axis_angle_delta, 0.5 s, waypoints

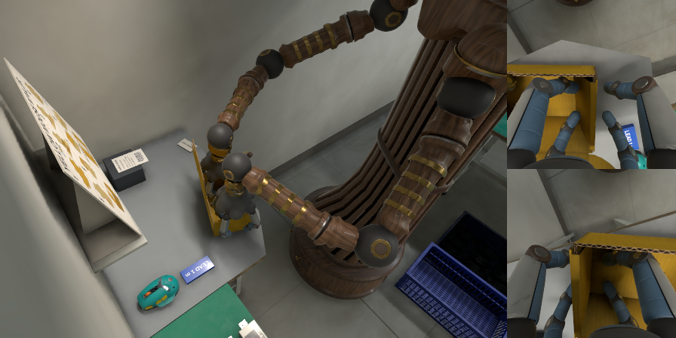R 710 66 821, 2 -13 -99, 55 83 -10, 67, tips 0 -45 179, 37 1 176, 0 42 174, -45 0 179. L 670 261 852, 0 0 -100, -82 58 0, 68, tips 0 43 179, 43 0 179, 0 -44 179, -43 0 179. Base. Camera 751 856 1808, -14 -65 -75, -99 14 6

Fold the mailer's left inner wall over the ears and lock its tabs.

right position: 0.1 -0.1 -0.5; rotation: -0.67 -0.71 -0.20 0.8; gripper: 6.7; thumb: 0.0 0.0 -0.1; index: 0.4 0.0 0.3; middle: 0.0 0.0 0.0; ring: 0.0 0.0 0.0
left position: 0.0 0.0 0.0; rotation: 0.59 0.76 -0.25 0.1; gripper: 5.9; thumb: 0.0 -0.9 0.0; index: 0.1 0.0 0.0; middle: -0.1 0.0 0.0; ring: 0.7 0.0 0.0
base: 0.0 0.0 0.0
